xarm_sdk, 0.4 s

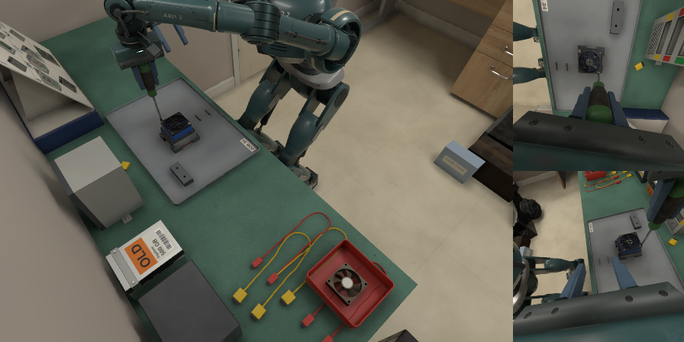R 415 -80 231, 0 71 -71, 100 0 1, 48. L 557 9 222, 2 0 -100, 99 -16 2, 29. Base. Camera 774 722 778, -37 -44 -82, -76 65 -1
right.set_servo_cartesian([414.5, -80.2, 230.7, 179.5, -45.1, 90.6])
right.set_gripper_position(374)
left.set_servo_cartesian([557.3, 8.9, 222.5, 179.1, 0.1, 81.0])
left.set_gripper_position(223)
base.move(0.0, 0.0, 0.0)

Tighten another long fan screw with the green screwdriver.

right.set_servo_cartesian([415.0, -80.2, 230.7, 179.5, -45.1, 90.6])
left.set_servo_cartesian([556.8, 9.7, 219.4, 179.3, -0.5, 30.5])
left.set_gripper_position(2)
base.move(0.0, 0.1, 0.0)
